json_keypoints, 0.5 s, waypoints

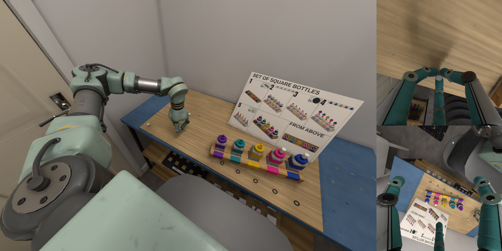R 269 -232 439, 0 0 -100, 0 100 0, 142, tips 0 -82 147, 71 41 147, -71 41 147. L 443 322 54, 0 0 -100, 78 -62 0, 8, tips 0 11 145, 11 -6 145, -12 -7 146. Base. Head 32 47. Camera 92 44 559, 57 36 -73, 54 -84 0
{"right": {"points": [269.1, -231.9, 558.6, 268.8, -312.9, 438.6, 269.1, -150.8, 438.6], "thumb": [0.0, -81.9, 146.7], "index": [70.7, 40.8, 146.7], "middle": [-70.7, 40.8, 146.7]}, "left": {"points": [443.2, 322.9, 174.3, 454.3, 313.7, 54.3, 432.2, 331.2, 54.2], "thumb": [0.0, 10.7, 145.0], "index": [10.6, -5.7, 145.1], "middle": [-11.8, -6.7, 145.6]}, "base": [0.0, 0.0, 0.000], "head": [0.565, 0.820]}

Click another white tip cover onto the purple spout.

{"right": {"points": [269.3, -232.9, 558.5, 269.0, -313.7, 438.3, 269.3, -151.6, 438.6], "thumb": [0.0, -81.8, 146.7], "index": [70.7, 40.8, 146.8]}, "left": {"points": [452.6, 152.7, 299.5, 460.3, 146.1, 179.5, 444.7, 158.6, 179.5], "thumb": [0.0, -2.3, 138.0], "index": [-6.5, 3.3, 134.1], "middle": [7.8, 4.2, 132.4]}, "base": [0.0, 0.0, 0.001]}
